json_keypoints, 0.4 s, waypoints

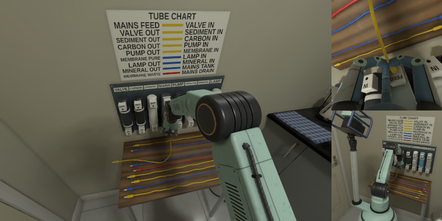R 610 93 962, 25 2 -97, 72 66 20, 0, tips 0 -3 131, 10 7 131, -8 1 131. Base. Head -8 36. Camera 53 198 1547, 80 -11 -58, -14 -99 0
{"arm": {"points": [580.1, 90.9, 1078.2, 603.2, 86.6, 960.1, 617.6, 99.9, 964.1], "thumb": [0.0, -3.4, 131.3], "index": [10.0, 7.2, 131.0], "middle": [-7.8, 1.5, 131.0]}, "base": [0.0, 0.0, 0.000], "head": [-0.142, 0.628]}

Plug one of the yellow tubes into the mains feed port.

{"arm": {"points": [574.9, 89.6, 1077.1, 586.0, 74.0, 955.7, 623.8, 108.9, 966.1], "thumb": [0.0, 25.3, 102.4], "index": [-20.5, -11.9, 90.2], "middle": [20.6, -11.5, 91.8]}, "base": [0.9, 0.0, 0.000], "head": [-0.140, 0.629]}
